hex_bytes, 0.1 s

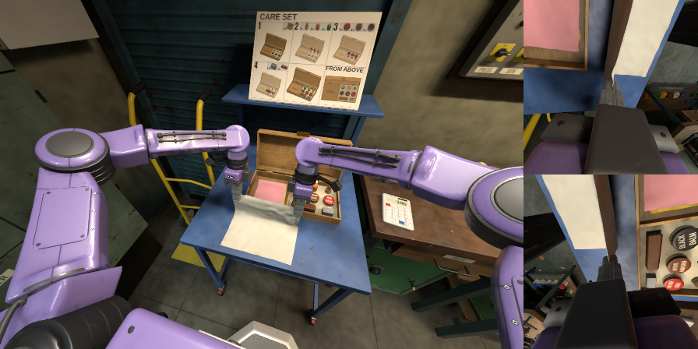R 122 489 337, -6 98 -21, 26 22 94, 2. L -89 489 399, -6 97 -23, -26 -24 -94, 2. Base. Camera 1411, 0 69 72, 100 0 0

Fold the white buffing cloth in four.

80279F82D7898057FFFC27F686C82D8688027FCFB5800800800
